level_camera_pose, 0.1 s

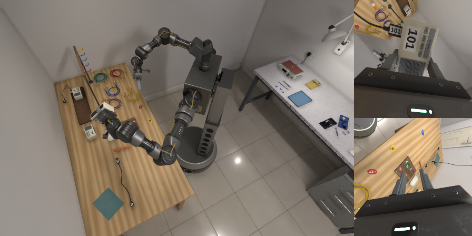R -263 1162 1057, 9 68 -73, 10 -74 -67, 35. L -386 904 633, -54 37 76, -61 -79 -5, 70. Base. Camera 1450, 3 83 55, 100 -3 0
R434790514509568427510426433035 L404726408446537576439421495070 B500500500

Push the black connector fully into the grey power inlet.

L404726408447537576440420496060
